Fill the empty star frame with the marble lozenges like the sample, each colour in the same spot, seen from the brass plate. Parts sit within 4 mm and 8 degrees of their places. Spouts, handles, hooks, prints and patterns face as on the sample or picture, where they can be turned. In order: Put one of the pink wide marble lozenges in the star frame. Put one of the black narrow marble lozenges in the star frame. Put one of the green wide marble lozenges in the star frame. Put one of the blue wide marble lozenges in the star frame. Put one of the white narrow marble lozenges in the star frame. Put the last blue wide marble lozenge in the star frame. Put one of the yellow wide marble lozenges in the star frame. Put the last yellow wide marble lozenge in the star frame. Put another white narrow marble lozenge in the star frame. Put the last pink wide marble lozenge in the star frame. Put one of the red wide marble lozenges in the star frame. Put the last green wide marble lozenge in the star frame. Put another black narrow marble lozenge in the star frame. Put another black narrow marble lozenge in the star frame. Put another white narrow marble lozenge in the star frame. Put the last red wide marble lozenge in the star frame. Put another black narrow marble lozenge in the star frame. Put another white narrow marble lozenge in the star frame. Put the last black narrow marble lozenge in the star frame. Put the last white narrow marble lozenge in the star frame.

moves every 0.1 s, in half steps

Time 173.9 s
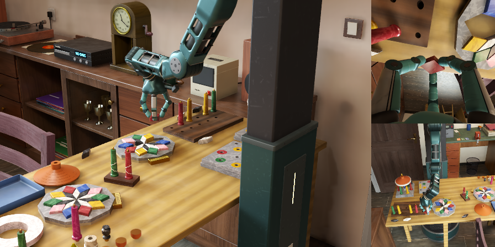C522 R471675717500600501412500452032t500474652i518510651m477513652e500610660

R498500398500502500500t500508497i493496497m512494495
R516506405500502500500
R527510416
R526514436497502500500
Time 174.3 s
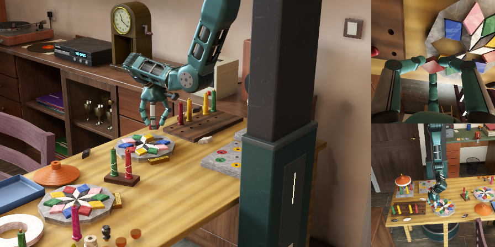C522 R473676697500600501412501453032t500474652i518510651m477513652e509617647

R519518458
R509516479
R504512493500502500500
hold
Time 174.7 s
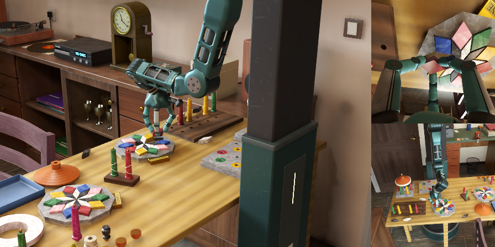C522 R476679691500600500411500455032t500474652i518510651m477513652e513619643

R500502500
hold
hold
R500504497500498500500
